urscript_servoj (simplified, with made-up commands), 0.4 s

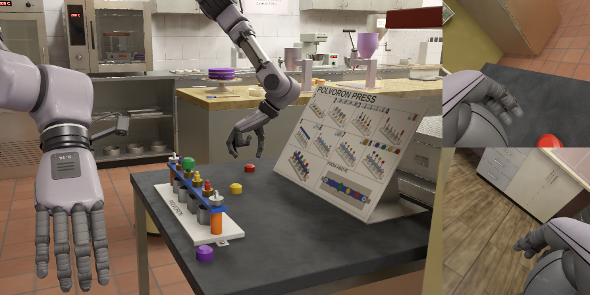R joints 39 -20 31 147 38 -152, 620 59 124, 0 0 -100, 100 0 0, 96, tips 15 -12 123, 26 105 124, 5 106 125, -16 106 122, -40 102 103. L joints -35 52 73 89 -77 -151, 39 554 62, 0 -1 -100, 50 87 0, 52, tips 15 -14 125, 24 -80 126, 5 -80 126, -11 -40 66, -27 -38 59. Torso joints 725. Base. Camera 1144 37 397, -90 35 -25, 37 93 0
right: servoj([0.6887, -0.3455, 0.5369, 2.5618, 0.6664, -2.6505])
right: rq_move(0)
right: set_thumb([0.015, -0.012, 0.123])
right: set_index([0.026, 0.105, 0.124])
right: set_middle([0.005, 0.106, 0.125])
right: set_ring([-0.016, 0.106, 0.122])
right: set_little([-0.040, 0.102, 0.103])
left: servoj([-0.6091, 0.9159, 1.2773, 1.5505, -1.3428, -2.6303])
left: rq_move(118)
left: set_thumb([0.015, -0.014, 0.125])
left: set_index([0.024, -0.080, 0.126])
left: set_middle([0.005, -0.080, 0.126])
left: set_ring([-0.011, -0.040, 0.066])
left: set_little([-0.027, -0.038, 0.059])
set_torso([0.725])
set_base([0.000, 0.000, 0.0000])

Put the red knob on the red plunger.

left: servoj([-0.5193, 0.8575, 1.1311, 1.4809, -1.3799, -2.7197])
left: set_thumb([0.015, -0.013, 0.125])
left: set_index([0.023, -0.081, 0.126])
left: set_middle([0.005, -0.080, 0.125])
set_base([0.000, 0.000, 0.0003])
